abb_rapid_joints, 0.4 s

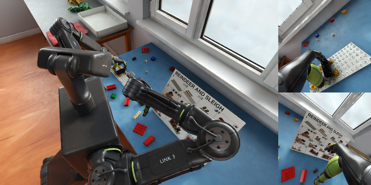R joints 114 11 -81 132 85 -103 119, 294 12 258, 0 0 -100, 100 0 0, 96, tips 15 -12 123, 21 106 124, 4 106 125, -13 107 122, -28 104 102. L joints 30 118 -83 109 150 -1 -44, 253 584 34, 0 -2 -100, -97 -26 0, 57, tips 15 -11 124, 24 -83 125, 7 -83 125, -10 -43 56, -22 -42 51. Torso joints 327. Base. Camera 89 -373 875, 20 63 -75, 94 -33 -2
T_ROB_R: MoveAbsJ [114.2,11.5,-81.4,132.4,84.6,-102.9,119.3], vmax, fine, tool0;
T_ROB_R: g_MoveTo 96.0;
T_ROB_R: Set_thumb [14.9,-12.0,123.1];
T_ROB_R: Set_index [21.1,105.6,124.2];
T_ROB_R: Set_middle [3.9,106.3,125.3];
T_ROB_R: Set_ring [-12.5,106.7,121.6];
T_ROB_R: Set_little [-28.2,104.3,102.2];
T_ROB_L: MoveAbsJ [30.4,117.8,-83.4,108.6,150.1,-1.1,-44.5], vmax, fine, tool0;
T_ROB_L: g_MoveTo 57.4;
T_ROB_L: Set_thumb [15.4,-10.6,124.1];
T_ROB_L: Set_index [23.8,-83.0,125.1];
T_ROB_L: Set_middle [6.7,-83.0,124.7];
T_ROB_L: Set_ring [-10.2,-42.9,55.9];
T_ROB_L: Set_little [-22.1,-41.7,50.7];
Set_torso [326.8];
Set_base [0.0,0.0,0.0];

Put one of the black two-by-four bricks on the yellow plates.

T_ROB_R: MoveAbsJ [114.2,11.7,-81.3,132.5,84.7,-102.9,119.3], vmax, fine, tool0;
T_ROB_L: MoveAbsJ [30.2,118.1,-83.4,109.2,150.0,-0.8,-44.3], vmax, fine, tool0;
T_ROB_L: g_MoveTo 65.2;
T_ROB_L: Set_thumb [15.3,-5.8,124.3];
T_ROB_L: Set_index [24.0,-87.6,125.2];
T_ROB_L: Set_middle [6.6,-87.5,125.0];
T_ROB_L: Set_ring [-10.6,-42.4,55.6];
T_ROB_L: Set_little [-21.6,-41.8,51.0];
Set_base [0.0,0.1,0.0];
